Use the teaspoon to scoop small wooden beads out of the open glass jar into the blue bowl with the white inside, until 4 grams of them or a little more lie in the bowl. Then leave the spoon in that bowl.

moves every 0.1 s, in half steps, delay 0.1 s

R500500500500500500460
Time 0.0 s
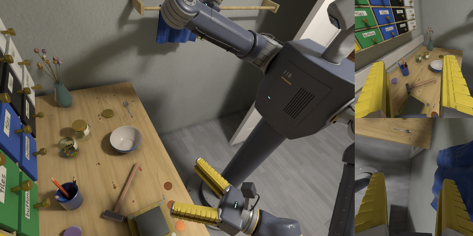C547 R530592489457590500455478587110e506549419 L519613298412507547547504588110e643655257

R494502499500498498460
R484504499503496496460
R462510497506492491500
R438516495509486485500
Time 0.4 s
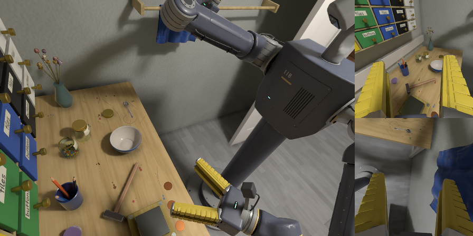C547 R528592489458591500453478586110e506551418 L519613298412507547547504588110e643655257

R419524490510482479460
R411530484512478476460
R421534474513474474460
R440540461513472474460
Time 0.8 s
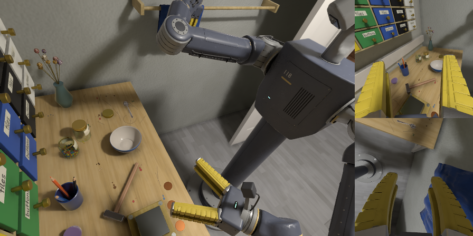C547 R511598486473596503438481576063e504569409 L519613298412507547547504588110e643655257

R460542452510472475465
R471546446508470475500
R469550446507470475500
R458554450505468474500e527554450
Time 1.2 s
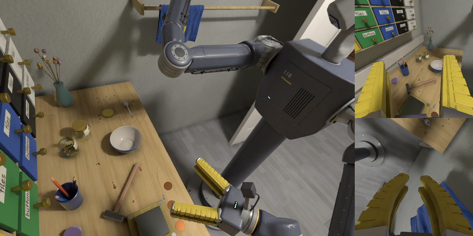C547 R503606476491599506421489561024e507585398 L519613298412507547547504588110e643655257

R447560454502466476500
R441564457502466478500
R438570459499464482500
R436576460497464483500
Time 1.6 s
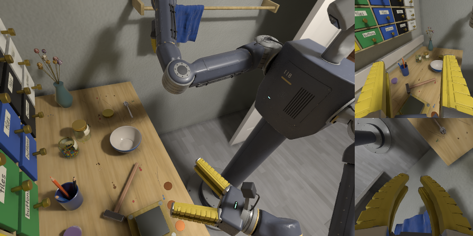C547 R492619467507599508409503540024e512596389 L519613298412507547547504588110e643655257

R436580462496464487500
R436586462496464489500
R440588463493462493500
R441590465491462494500e511558508
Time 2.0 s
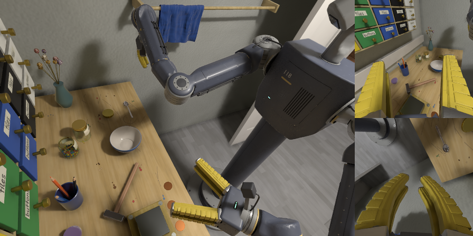C547 R479636459515598508402514516024e515609388 L519613298412507547547504588110e643655257

R443594465490462498500e512562512
R445596468491464503500e515570517
R448596470491464506500e518580524
R452598471490464508500
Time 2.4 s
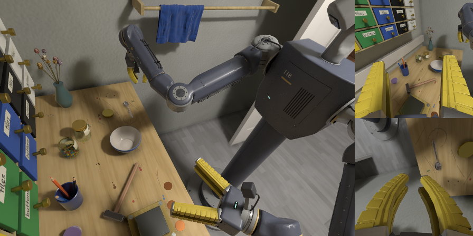C547 R468655452516599506402516489024e517621390 L519613298412507547547504588110e643655257

R454600474490464510500
R456602472491464515500e531588534
R459602477491466517500e533584534
R465600480491470517500e535584541
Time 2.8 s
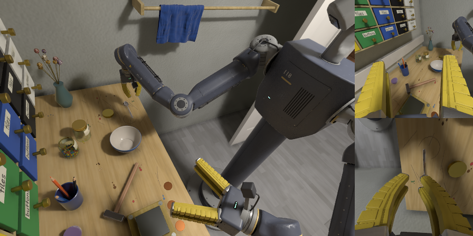C547 R459676446509600503407509464024e522639397 L519613298412507547547504588110e643655257

R474592487494476513500
R483578491496486509500
R491556496497494508500
R496534499
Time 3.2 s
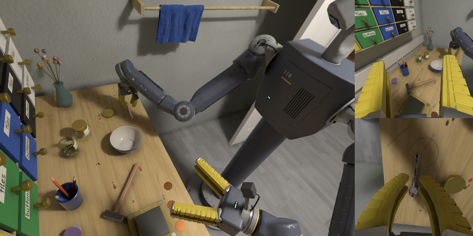C547 R455694443502600500413502451024e528654405 L519613298412507547547504588110e643655257

R498516502
hold
hold
hold
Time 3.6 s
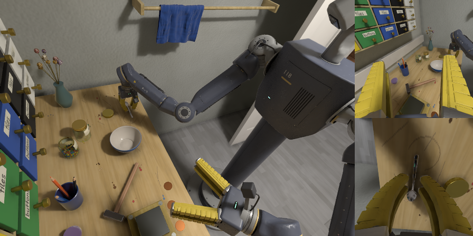C547 R455698443500600499413500450024e530657408 L519613298412507547547504588110e643655257

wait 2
R498508500502500500495
R494518497
R491530494
R489534494
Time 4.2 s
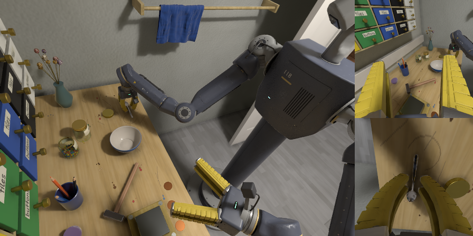C547 R454699443500600500413500450024e531658408 L519613298412507547547504588110e643655257

R493530495
R496520497
hold
hold
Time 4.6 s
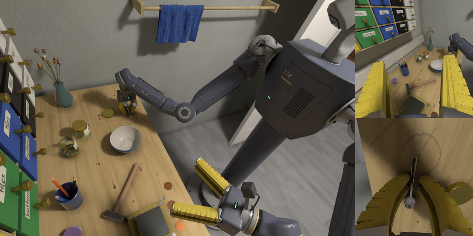C547 R453704442500600501413501450021e531660410 L519613298412507547547504588110e643655257

hold
R500506500500498500490
R500506500500498500490
R500506498500500500490
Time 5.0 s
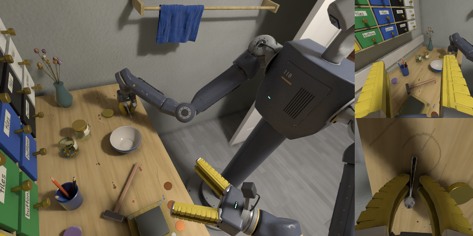C547 R453704442500600500413500450021e531660410 L519613298412507547547504588110e643655257

hold
R500502500500500500485
R500498500
R502488500
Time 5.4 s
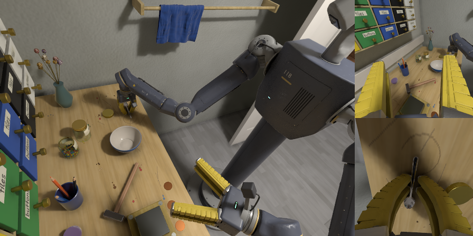C547 R452704442500600500413500450008e531660410 L519613298412507547547504588110e643655257

R502476498
R500462500
R498452500
R500456500
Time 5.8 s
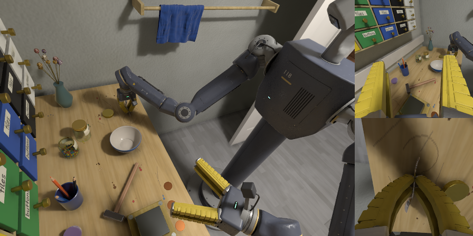C547 R453700441500600500413500450001e530658409 L519613298412507547547504588110e643655257

R500470500
hold
R498496500
hold
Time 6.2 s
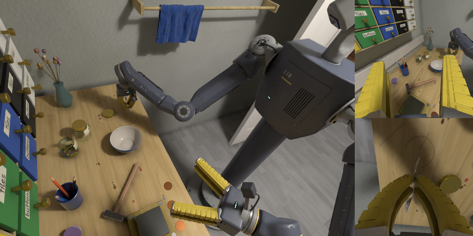C547 R453694442500600500413500450001e529655407 L519613298412507547547504588110e643655257

hold
R498498500502498502500
R494494499503494505500
R484486497506486509500
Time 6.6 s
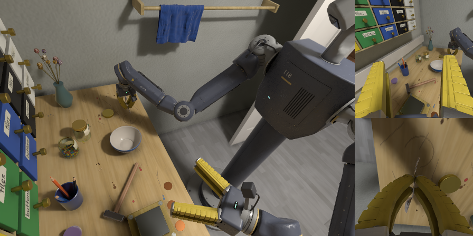C547 R452693442500600501414500450001e529655406 L519613298412507547547504588110e643655257

R476480496512478514500
R470476495515474517500
R469472492515472519500
R465472492517470521500
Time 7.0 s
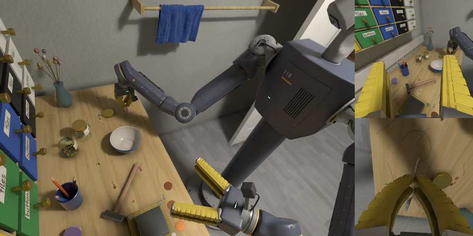C547 R448690441491599507421497438001e530656406 L519613298412507547547504588110e643655257

R465470492516468523500
R465470492517468521500
R465470494517470521500e513518508
R465472494517470521500
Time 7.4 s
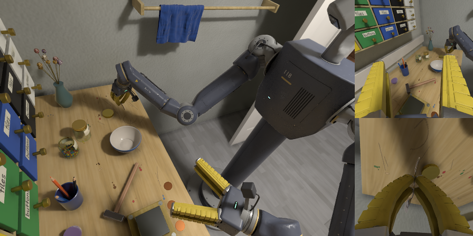C547 R441684439474595514437495422001e532658405 L519613298412507547547504588110e643655257

R467470494517470521500
R467470492517468521500
R467474492519470522500
R467480490521470518500
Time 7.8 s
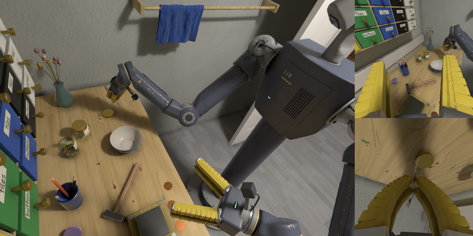C547 R434678438457589518456497410001e535662407 L519613298412507547547504588110e643655257

R469482490523472516500
R471488491526472515500
R471488491528472515500
R470490488528472515500e512520524
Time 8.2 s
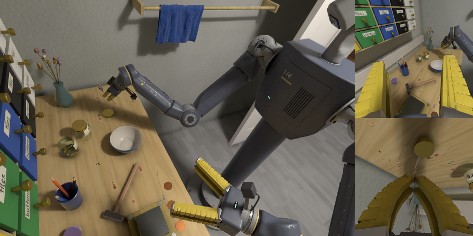C547 R427674436443580521475508404001e537665409 L519613298412507547547504588110e643655257

R472490489526474515500
R471490491526472515500
R472490489526472513500
R472488489528472513500
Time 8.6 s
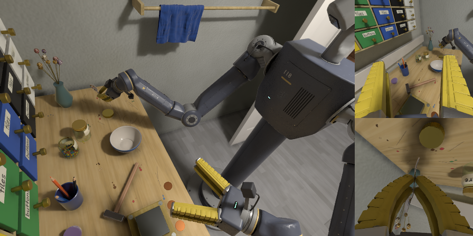C547 R421672434432569524492525404001e539668414 L519613298412507547547504588110e643655257

R472488489528474513500
R472490487528474513500
R472490487528474513500e504514537
R474490487530476512500
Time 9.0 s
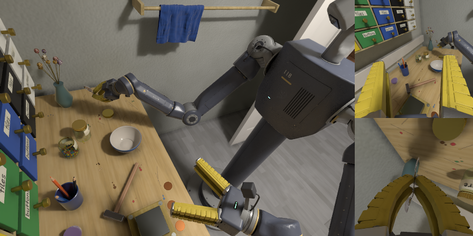C547 R415670431422558523507544411001e540671419 L519613298412507547547504588110e643655257

R476492488532478512500
R476490486533478510500
R478490486533478510500
R478490486533478510500
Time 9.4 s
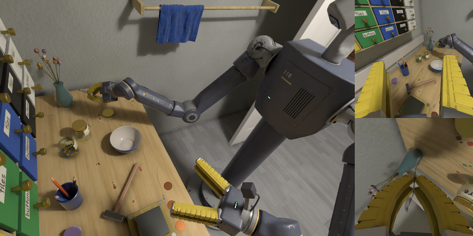C547 R410668428414547521516564425001e540673425 L519613298412507547547504588110e643655257

R476492486533480510500
R476490486533480510500
R476490486535480510500e491500539
R478490484535480510500
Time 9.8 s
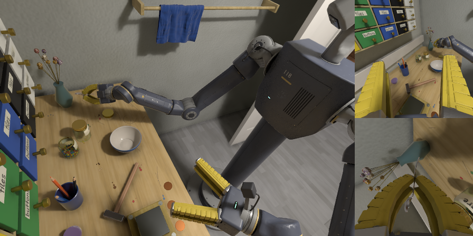C547 R405666425409536519521581445001e539673430 L519613298412507547547504588110e643655257

R478492484535480510500
R481492482533480508500
R481492482535482508500
R481492482537484509500
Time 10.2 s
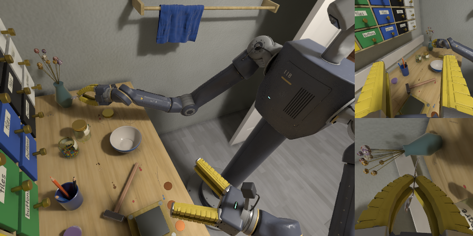C547 R401664422404526513521593469001e537673437 L519613298412507547547504588110e643655257

R481492480537486509500
R483492481537486509500
R483490481537486509500
R483492481537484507500
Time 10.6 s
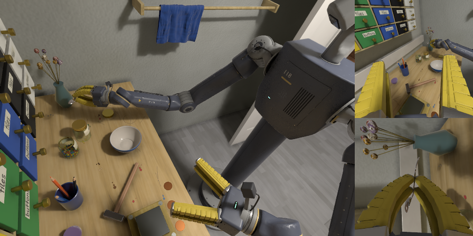C547 R397662418402517509517598497001e534671441 L519613298412507547547504588110e643655257

R483492479535484506500
R483494481535486508500
R486492477537486509500
R486492477539488509500e482484519
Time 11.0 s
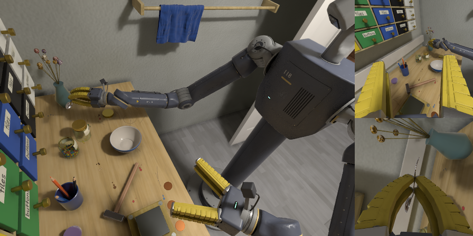C547 R394661414401510502511597524001e531668444 L519613298412507547547504588110e643655257

R488492476539488509500
R488494474537490509500
R490496474537490507500
R490494474537490507500
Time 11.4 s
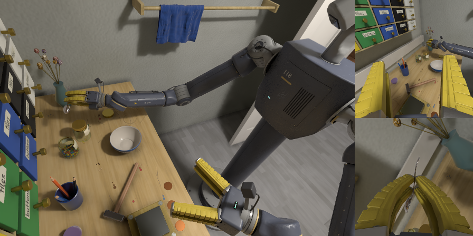C547 R391659409400504496502587550001e528665447 L519613298412507547547504588110e643655257

R488494474537488507500
R491494472539488509500
R491496472539490509500
R495496469539492509500
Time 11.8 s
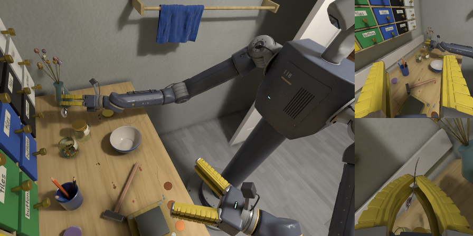C547 R389658403401501490493570571001e525662448 L519613298412507547547504588110e643655257

R496494467537492509500
R498496465537490509500
R498496465539490509500
R498496463539492507500
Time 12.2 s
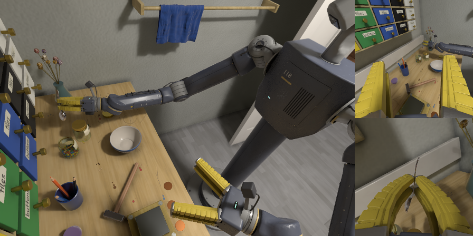C547 R388657397401498484484548586001e523659447 L519613298412507547547504588110e643655257

R500496464537494507500
R500498478524496504500
R499500492
R500502500500498500500
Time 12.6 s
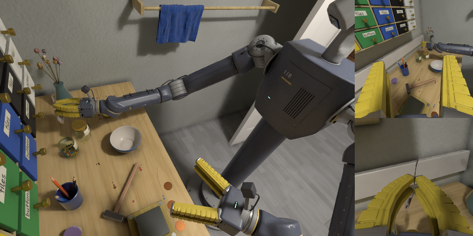C547 R388656390402497479479525595001e520656446 L519613298412507547547504588110e643655257

hold
R500500500
R500498498502500500500
R503498482515498505500
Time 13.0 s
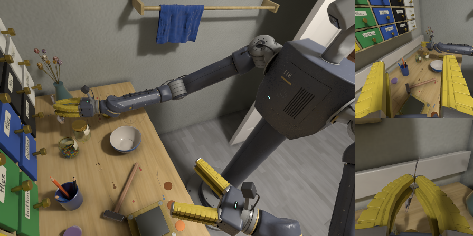C547 R388657390403497478478524594001e520656447 L519613298412507547547504588110e643655257

R506498465529496507500
R508500453537494509500
R511500451539494507500
R515500448539494507500
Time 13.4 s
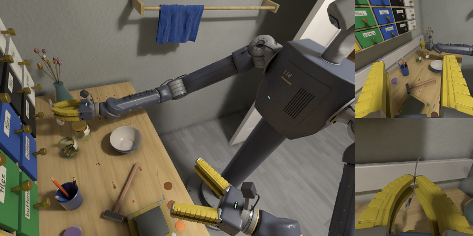C547 R389656384403497475475507597001e519654445 L519613298412507547547504588110e643655257

R518502442539494507500
R524504433540494505500e485478493
R529506428538494503500
R530512436534496502500
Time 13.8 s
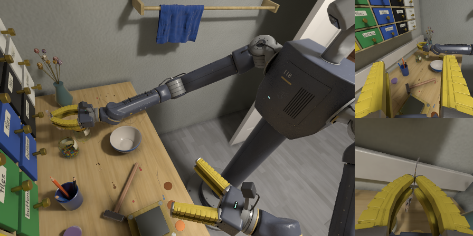C547 R393657372404500471472479594001e517651443 L519613298412507547547504588110e643655257

R526522446528496501500
R516534466516498501500
R507544481508498499500
R501548492
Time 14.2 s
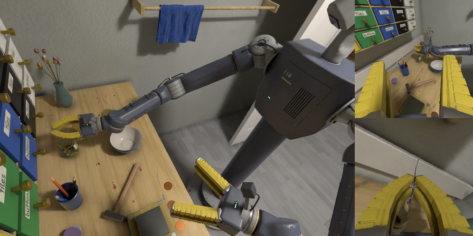C547 R398661361405505469470461587001e516650439 L519613298412507547547504588110e643655257

R499544494
R499540494
R502534490500502500500
R502526490
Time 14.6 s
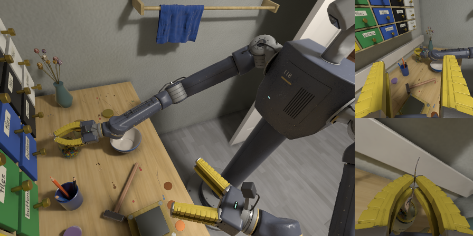C547 R398670360405505469469460586001e518652434 L519613298412507547547504588110e643655257

R501522492
R499516496
R498510498500500500510
R500506498500500500509
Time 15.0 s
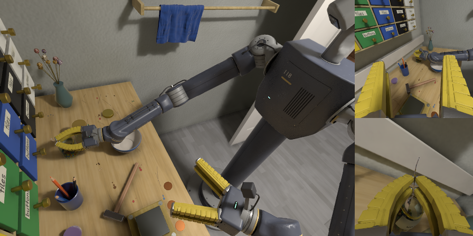C547 R398674358405505470470459586001e519653430 L519613298412507547547504588110e643655257

hold
hold
hold
hold
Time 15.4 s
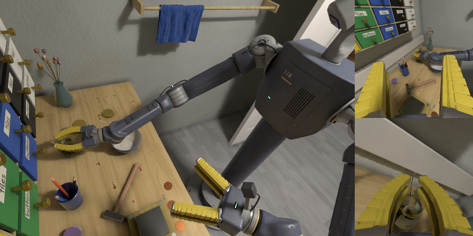C547 R398674358405505470470460587016e519653429 L520613298412507547547504588110e643655257

hold
hold
hold
hold
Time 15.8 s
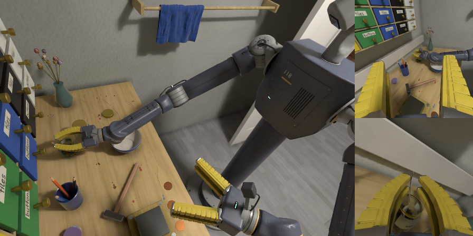C547 R398674358405505470470460587016e519653429 L519613298412507547547504588110e643655257

hold
hold
hold
hold
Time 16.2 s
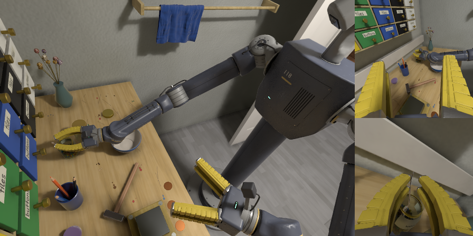C547 R398674358405505470470460587016e519653429 L519613298412507547547504588110e643655257

hold
hold
hold
hold
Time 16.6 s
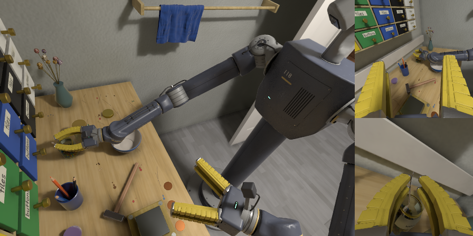C547 R398674358405505470470460587016e519653429 L519613298412507547547504588110e643655257

hold
hold
hold
hold
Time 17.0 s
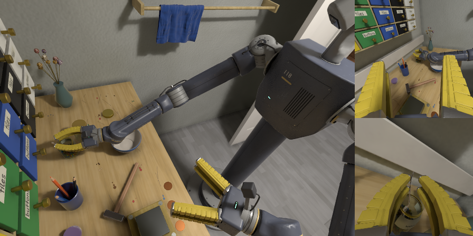C547 R398674358405505470470460587016e519653429 L519613298412507547547504588110e643655257

hold
hold
hold
hold
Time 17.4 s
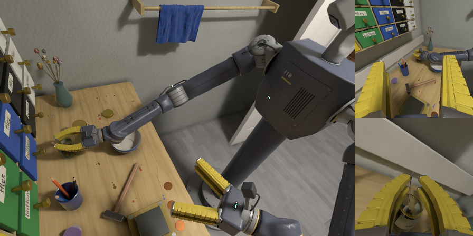C547 R398674358405505470470460587016e519653429 L519613298412507547547504588110e643655257

hold
hold
hold
hold
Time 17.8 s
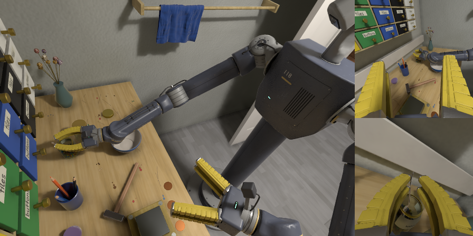C547 R398674358405505470470460587016e519653429 L519613298412507547547504588110e643655257

hold
hold
hold
hold
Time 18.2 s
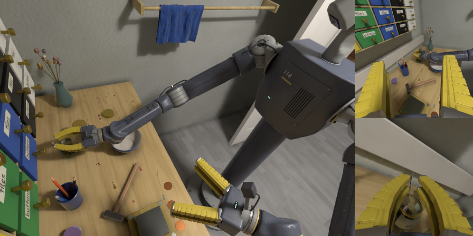C547 R398674358405505470470460587016e519653429 L519613298412507547547504588110e643655257

hold
hold
hold
hold
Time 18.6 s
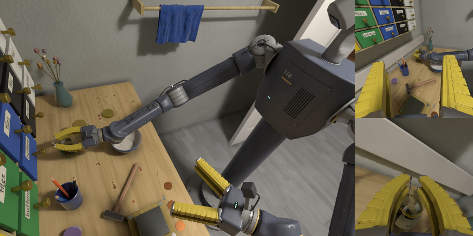C547 R398674358405505470470460587016e519653429 L519613298412507547547504588110e643655257

hold
hold
hold
hold
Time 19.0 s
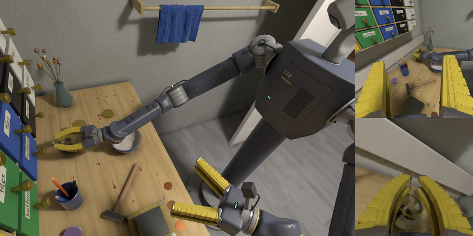C547 R398674358405505470470460587016e519653429 L519613298412507547547504588110e643655257

hold
hold
hold
hold
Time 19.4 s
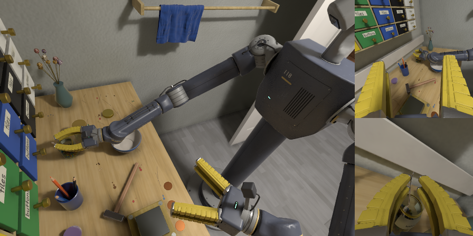C547 R398674358405505470470460587016e519653429 L519613298412507547547504588110e643655257

hold
hold
hold
hold
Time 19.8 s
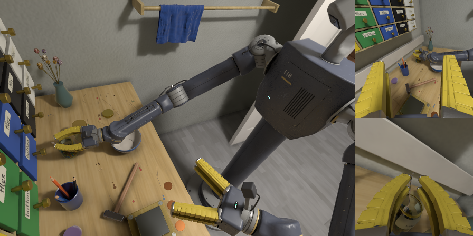C547 R398674358405505470470460587016e519653429 L519613298412507547547504588110e643655257

hold
hold
hold
hold
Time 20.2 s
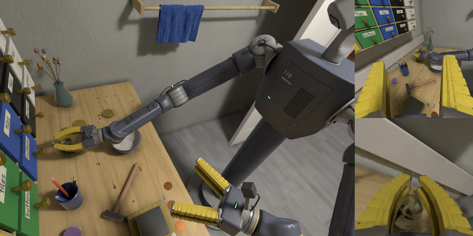C547 R398674358405505470470460587016e519653429 L519613298412507547547504588110e643655257

R500508502
R500506502
R502504502
R502500502501500496500
